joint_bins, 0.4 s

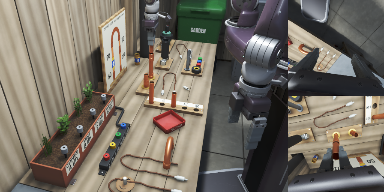R joints 31 37 19 93 0 31 -7, 413 -404 231, -1 0 -100, 40 92 0, 20. L joints 39 14 25 118 0 24 -39, 301 379 289, 1 0 -100, 0 100 0, 94. Torso joints 865. Base. Camera 628 869 744, -12 -83 -55, -99 14 0

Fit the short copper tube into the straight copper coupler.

128 137 131 124 128 120 128 1 128 128 128 128 128 128 128 255 128 128 128 128
